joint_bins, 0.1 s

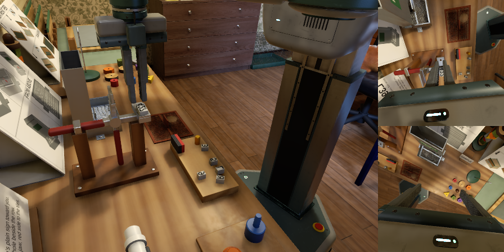R joints -11 121 18 118 -60 80 -147, 444 -444 347, 0 0 -100, 0 -100 0, 128. L joints 93 2 -91 85 -87 89 -24, 575 -113 183, 0 0 -100, -95 30 1, 13. Torso joints 711. Base. Camera 843 357 452, -56 -62 -55, -75 66 3

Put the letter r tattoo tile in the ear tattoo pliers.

128 128 128 128 128 128 128 255 130 132 129 133 130 129 150 51 128 128 128 128
